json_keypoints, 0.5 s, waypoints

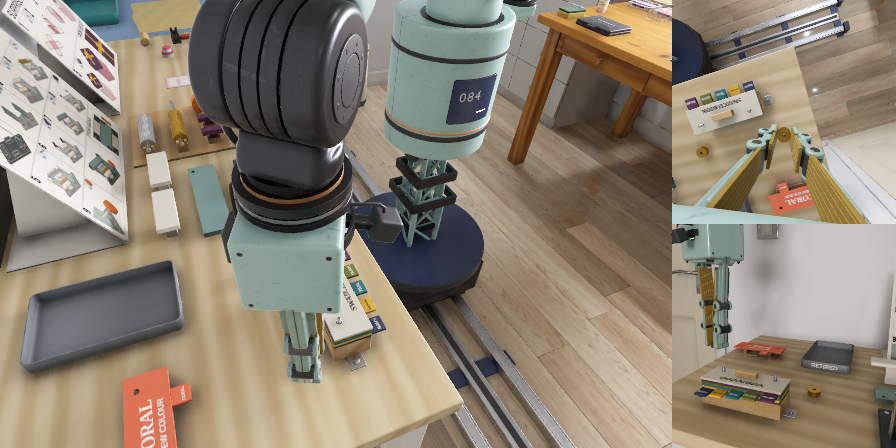R 675 -622 104, -1 1 -100, 90 -43 -2, 25. Camera 933 -697 552, -68 28 -68, 38 93 1
{"arm": {"points": [676.4, -623.9, 223.6, 654.6, -612.5, 104.1, 695.0, -632.0, 103.3]}}

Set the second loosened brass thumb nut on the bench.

{"arm": {"points": [679.0, -627.2, 156.2, 663.8, -617.6, 36.2, 694.4, -637.0, 36.2]}}
